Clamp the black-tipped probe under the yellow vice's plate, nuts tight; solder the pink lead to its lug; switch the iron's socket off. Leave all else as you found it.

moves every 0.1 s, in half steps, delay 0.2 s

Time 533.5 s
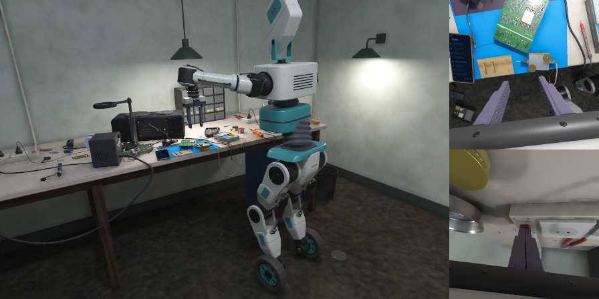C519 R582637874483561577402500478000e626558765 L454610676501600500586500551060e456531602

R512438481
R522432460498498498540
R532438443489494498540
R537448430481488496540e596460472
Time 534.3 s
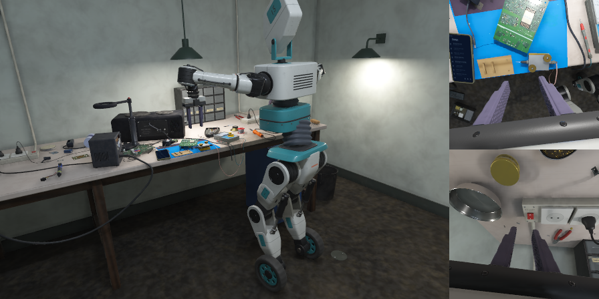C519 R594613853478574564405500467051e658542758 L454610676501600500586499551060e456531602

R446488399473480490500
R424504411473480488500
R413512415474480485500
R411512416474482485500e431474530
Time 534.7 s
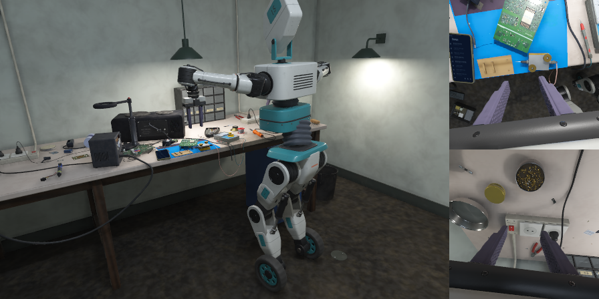C519 R584610832476586545411500454068e659539757 L454610676501600500586500551060e456531602

R413510415476482485500e426470527
R413508417476482485500
R415510417476480485500
R416510419478480483500
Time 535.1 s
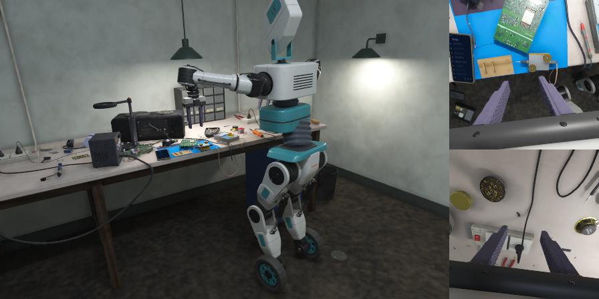C519 R565612813482595526419500442068e643534763 L454610676501600500586500551060e456531602

R416508419480482482500
R416508419480482482500
R422508426482482484500
R429512432484484485500e402502492
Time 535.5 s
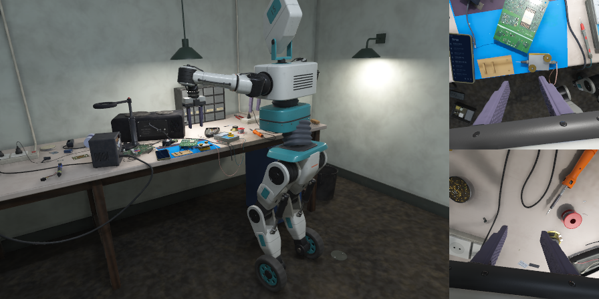C519 R546614795493599508428500431068e621533766 L454610676500600500586500551060e456531602

R432524437490490490500e415504487
R436536443
R449548456
R462554470
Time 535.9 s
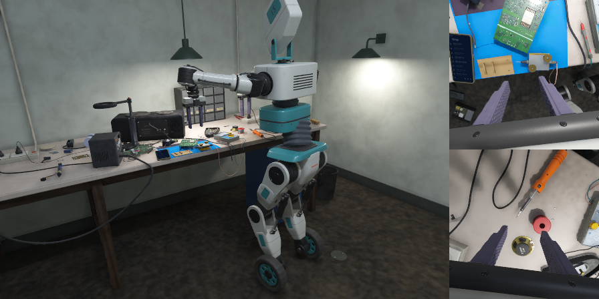C519 R531619781500600500433500425068e602534763 L454610676501600500586500551060e456531602

R475550479
R480538484
R490520492
hold
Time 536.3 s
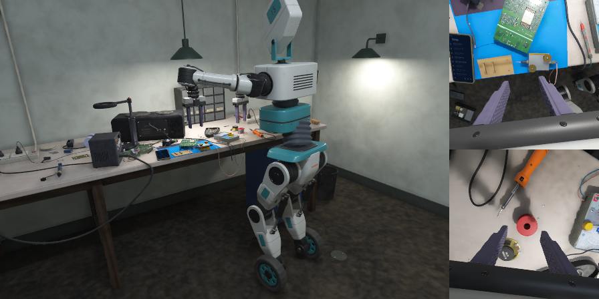C519 R525629776500600500433500425068e595540762 L454610676501600500586500551060e456531602

R500500500
hold
R500502500
R502518498500508500500
R503536497500516498500
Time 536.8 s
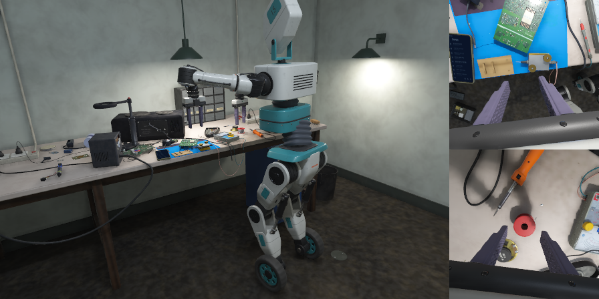C519 R524630775500600500433500425068e595540762 L454610676501600500586500551060e456531602

R502544498500514500500
R500540500500508500500
R500530500
R500520500500500500460
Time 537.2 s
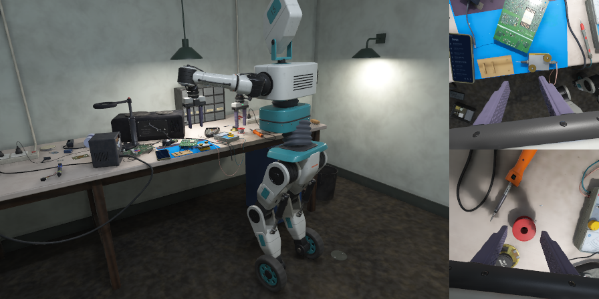C519 R525638775500600500427500432068e593545761 L454610676501600500586500551060e456531602

R500512500500500502460
R500506500500500502460
R500502500
R500500500500500500460
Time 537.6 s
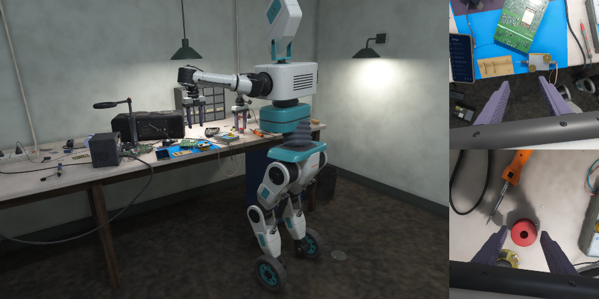C519 R525642775500600500427500432068e593546761 L454610676501600500586500551060e456531602

R500500500500500500490
R500500500500500500490
R500500500500500500490
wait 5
R500476500
R500450500
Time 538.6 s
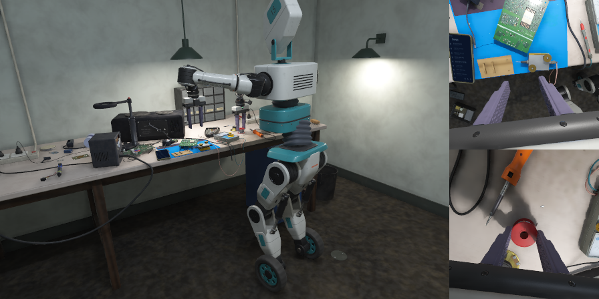C519 R525642775500600500427500432050e593547761 L454610676501600500586500551060e456531602

R502422500500502500500
R507406496500504498500
R532402489500508498500e543436507
R562414476500510500500
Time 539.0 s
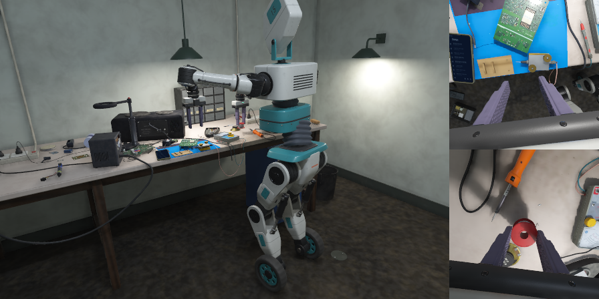C519 R525629775500600500426500433050e595541762 L454610676501600500586500551060e456531602

R591442465500510500500
R608470459498512498500
R610482459498512498500
R606484460498510498500
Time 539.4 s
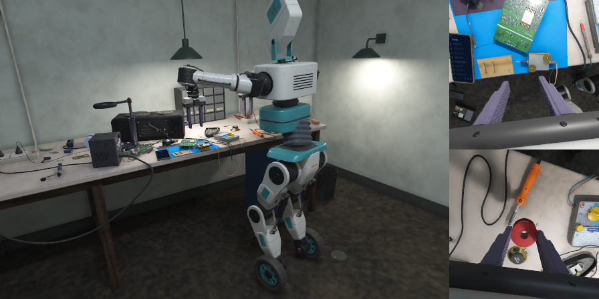C519 R543613768499600501420500440050e617528765 L454610676501600500586499551060e456531602

R594486464497508497500e586494491
R579488470497508497500
R560492476500506498500
R545496484500504498500
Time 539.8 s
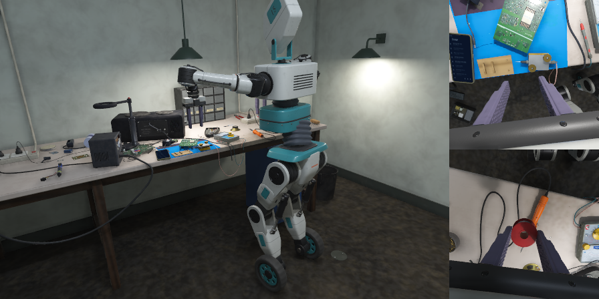C519 R563609760500600500416500445050e637527763 L454610676501600500586499551060e456531602

R527498492
hold
hold
hold
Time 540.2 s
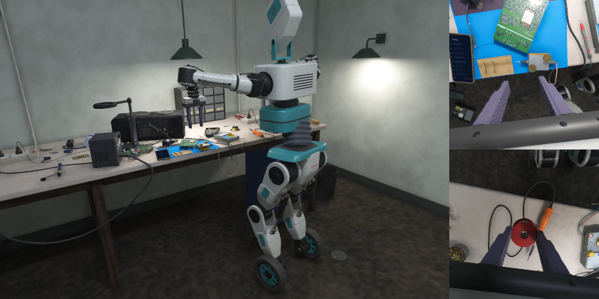C519 R570609758500600500415500447050e643529762 L454610676501600500586500551060e456531602

hold
B500500504
B500500510
R500498498 B500500518
B500500526
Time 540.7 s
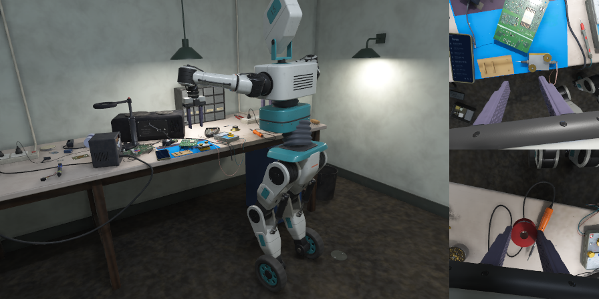C519 R569609758501600500416500446050e641529763 L454610675501600500586500552060e457531600

R498498498 L500500498 B500500533
B500500539
B500500546
B500500552
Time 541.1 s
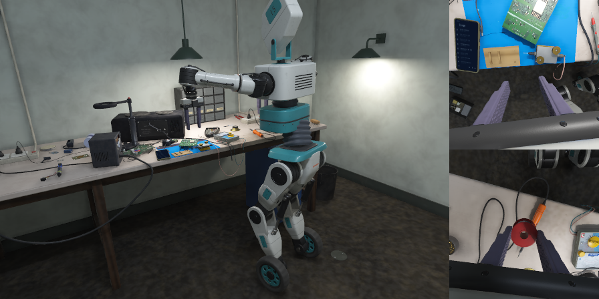C519 R558609756501600500421501439050e629528767 L451610663501600500581500559060e461531588

L500500498 B500500557
R498500500 B500500562
B500500568
B500500572
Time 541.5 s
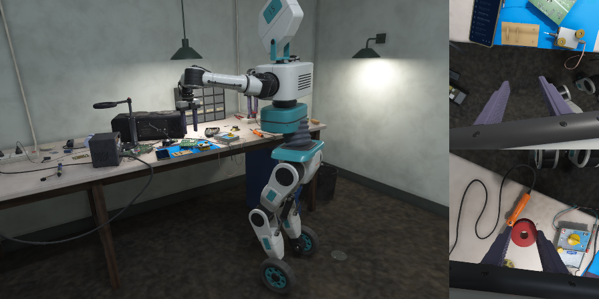C519 R542609751501600500430501428050e613528772 L449610644501600500572500570060e469531573

B500500575
B500500578
B500500580
B500500582
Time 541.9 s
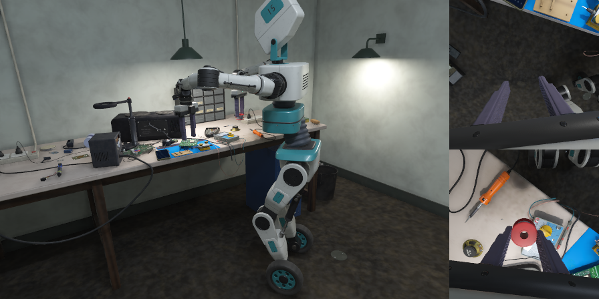C519 R516609737501600500450501413050e575528774 L452610610501600500553500585060e492531543

B500500583
L502500498 B500500583
B500500582
L500500500 B500500581
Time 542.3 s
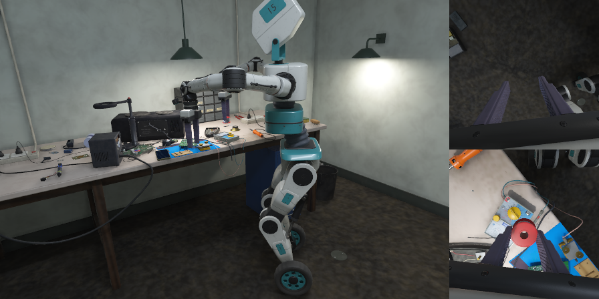C519 R494609716501600501473501404050e541528767 L463610578500600500530499596060e519531522

B500500579
B500500577
B500500573
B500500570
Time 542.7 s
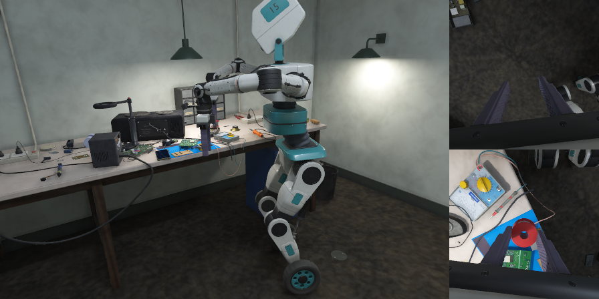C519 R478609691500600501498501400050e512528753 L482610550500600501505499600060e549531510

B500500566
B500500561
B500500555
R500500502498500500500 B500500549
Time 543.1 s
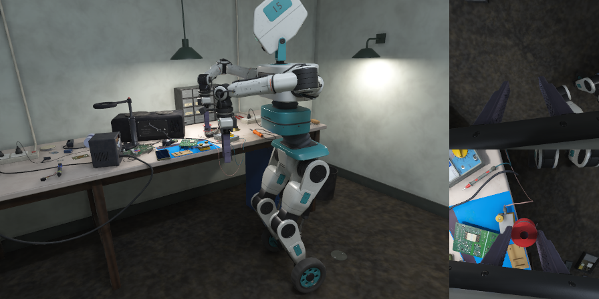C519 R469609667500600501519501402050e490528735 L503610530500600501484499599060e576531505

L498500500 B500500543
B500500536
R500498500 B500500529
B500500522
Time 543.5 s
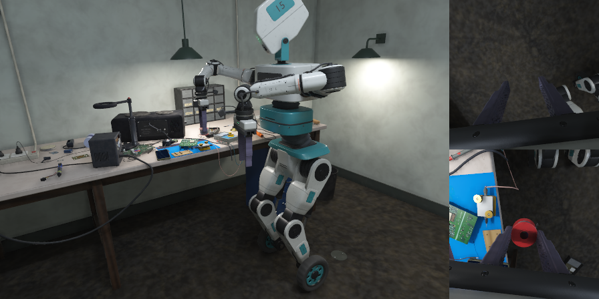C519 R466609651500600500533500405050e478529722 L520610519500600501470499595060e594531505

L498500502 B500500515
R500500502 B500500508
hold
hold
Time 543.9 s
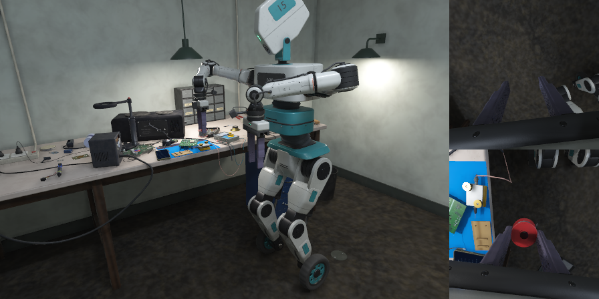C519 R466609643500600500538500408050e475529717 L527610516500600501464499593060e600531506

hold
hold
hold
B504500500
B510500500
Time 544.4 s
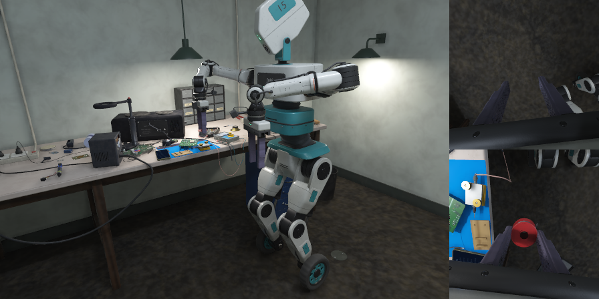C519 R466609643500600500538500408050e475529717 L527610516500600501464500593060e600531506

B518500500
B525500500
B531500500
B537500500
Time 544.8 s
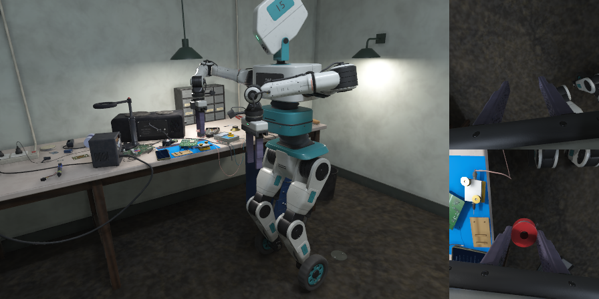C519 R462609641500600500538500408050e469529713 L522610513500600500464500593060e594531502

B542500499
B548500499
B553500500
B557500500
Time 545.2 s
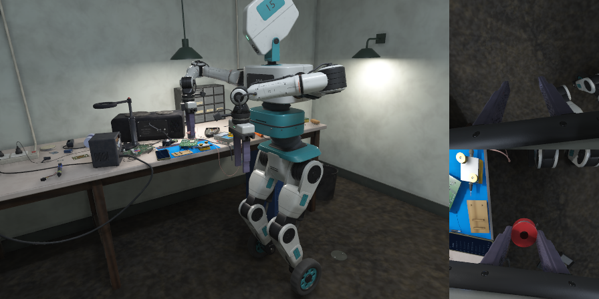C519 R447609632500600500538500408050e453529704 L508610504500600500465500593060e579531492

B561500500
B565500499
B567500499
B569500500
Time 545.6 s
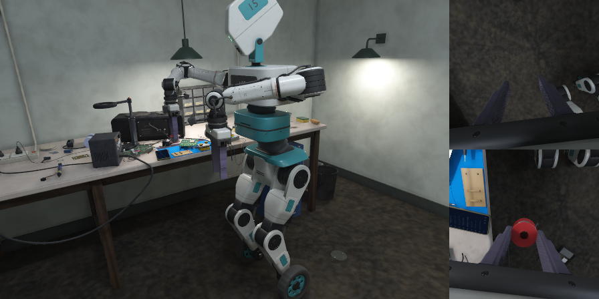C519 R425609618500600500538500408050e431529689 L486610490500600500465500593060e556531478

B571500500
B572500499
B572500499
B571500500
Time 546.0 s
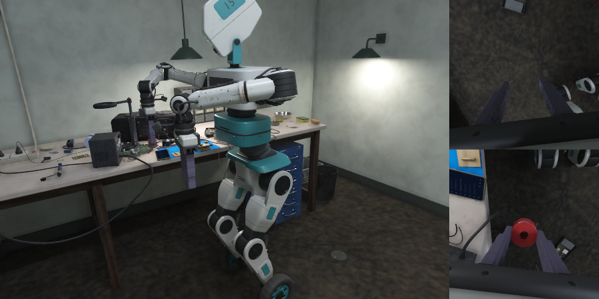C519 R399609601500600500538500408050e405529673 L460610473500600501465500594060e530531461

B570500500
B568500500
B566500499
B562500499
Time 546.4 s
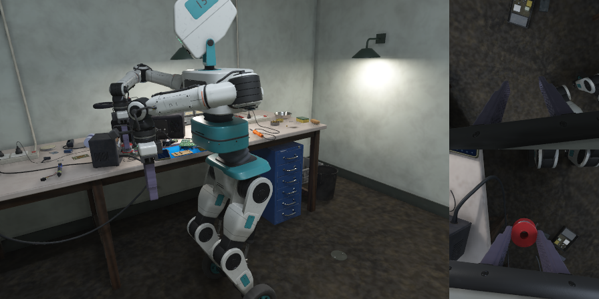C519 R373609585500600500538500407050e379529656 L433610457500600501465500594060e503531444

B559500500
B554500500
B550500500
B544500499
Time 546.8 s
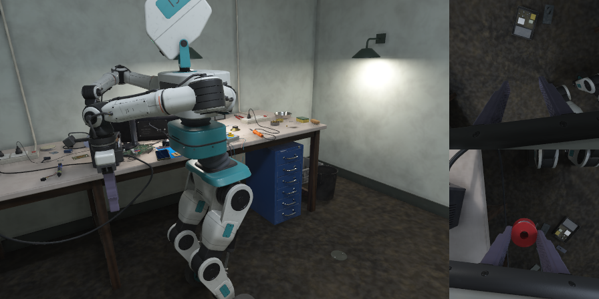C519 R350609571500600500538500407050e357529643 L410610442500600501465500594060e481531430

B539500500
B533500500
B527500500
B520500500
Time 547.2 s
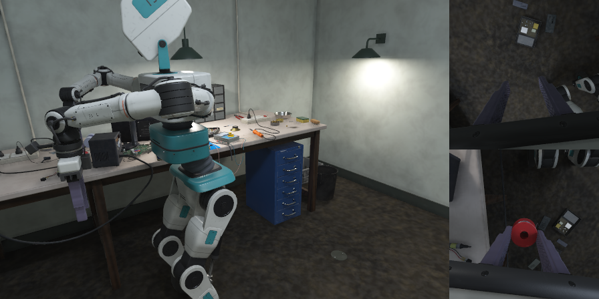C519 R334609561500600500538500407050e342529633 L394610433500600501465500594060e466531421

B513500500
hold
hold
hold
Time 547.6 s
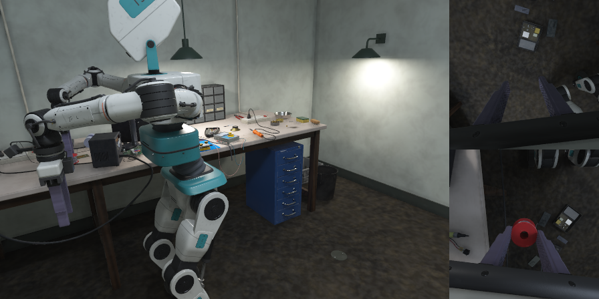C519 R327609557500600500538500407050e337529630 L387610428500600501465500594060e461531418

hold
hold
R480502519500508500500
R458504542500516500500
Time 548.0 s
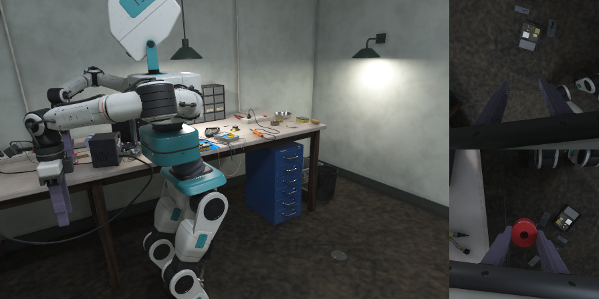C519 R328609557500600500538500407050e337529630 L388610429500600501465500594060e461531418

R436508562500524500500
R423510575500530500500
R418510580500532500500
R414508583502532502500e519514530
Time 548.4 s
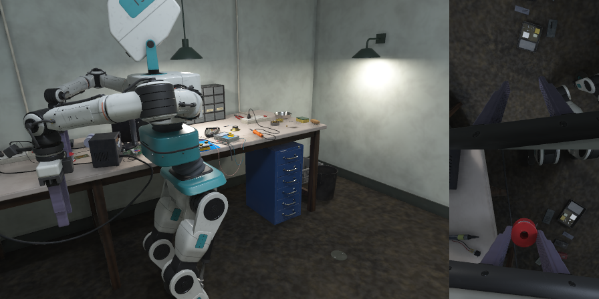C519 R317610567500600500524500403050e341533639 L388610429500600501465500594060e461531418

R412508584502532502500e515506521
R412510584500534502500e509504512
R412510584500534502500
R412508584502534502500
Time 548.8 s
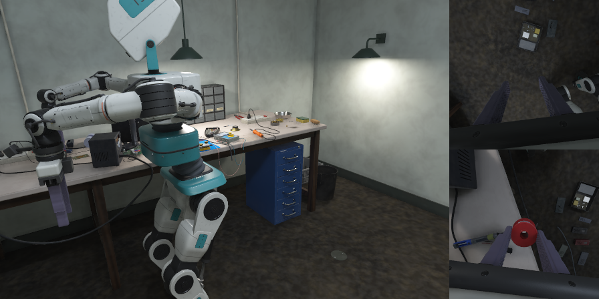C519 R298612585501600499500499400050e344536644 L388610429500600501465500594060e461531418

R412510584502534502500
R414510581500532502500
R417516578500524502500
R424524571503514503500
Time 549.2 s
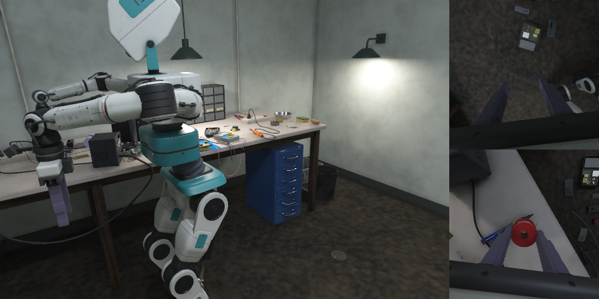C519 R279615604501600499474500403050e342537642 L388610429500600501465500594060e461531418

R447542547503508503500
R472558521
R487556505
R496542501
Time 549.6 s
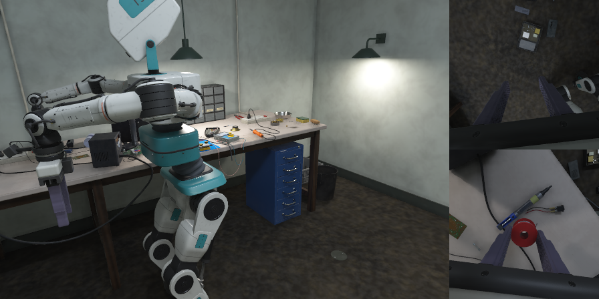C519 R266622617501600500464500407050e337541634 L387610429500600500465500594060e461531418

R500522498
hold
hold
hold
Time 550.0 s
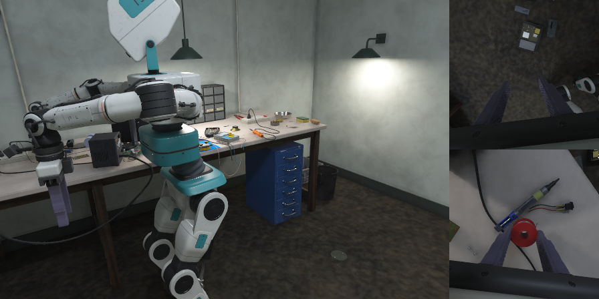C519 R265630617500600500464500407050e336543633 L388610429500600501465500594060e461531418

R499516494
R497534488e489510480
R497542488e489512480
R497540495e493516485
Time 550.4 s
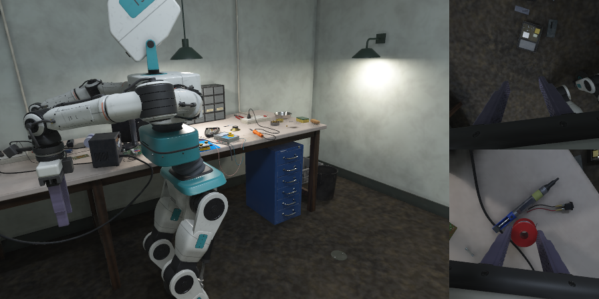C519 R265634616500600500464500407050e335544631 L388610429500600501465500594060e461531418

R500534500e496516491
R500524500500500500513
R500514500
hold
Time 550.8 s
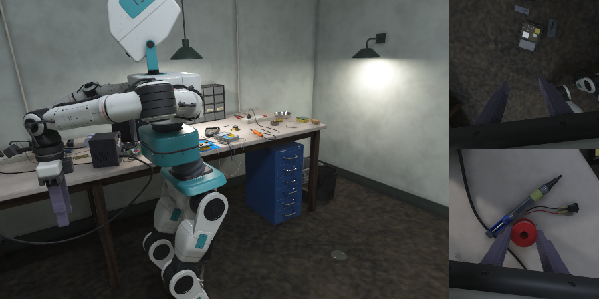C519 R265641615500600500464500407050e334547628 L387610429500600501465500594060e461531418

hold
hold
R500500500
hold
hold
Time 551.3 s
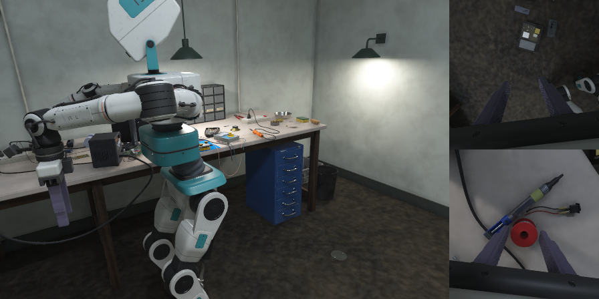C519 R265642615500600500464500407063e334548628 L388610429500600501465500594060e461531418

R500480500
R500456500
R502432498
R506418492500500500527
R517412474
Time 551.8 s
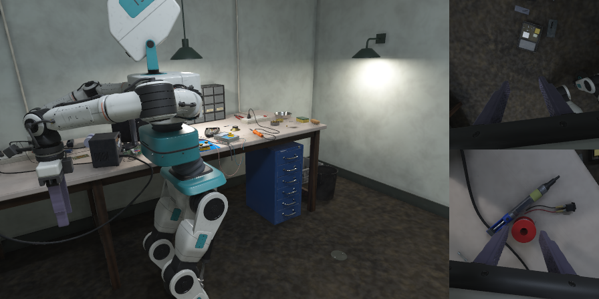C519 R265635615500600500464500407063e334546630 L388610429500600501465500594060e461531418

R530414452
R539426438
R542440433e508472508
R539454438e504474501
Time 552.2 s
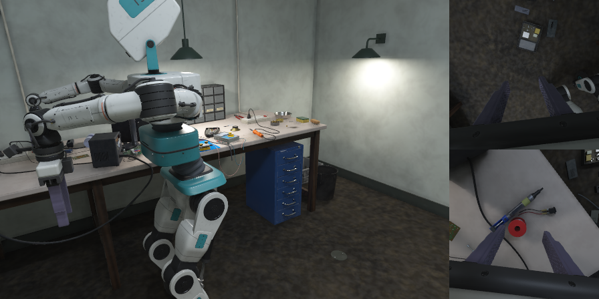C519 R271615606499600500464500407090e339537636 L388610429500600501465500594060e461531418

R533462445
R525470457
R520478469
R511488483
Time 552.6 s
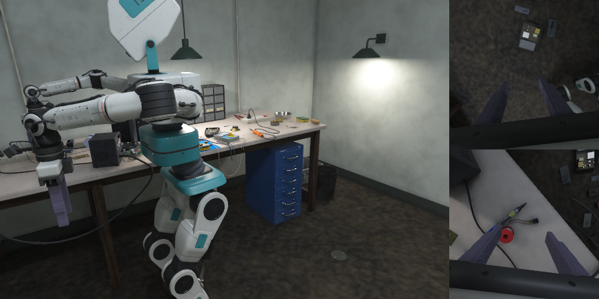C519 R278606594499600501464500407090e339532637 L388610429500600501465500594060e461531418

hold
hold
hold
hold
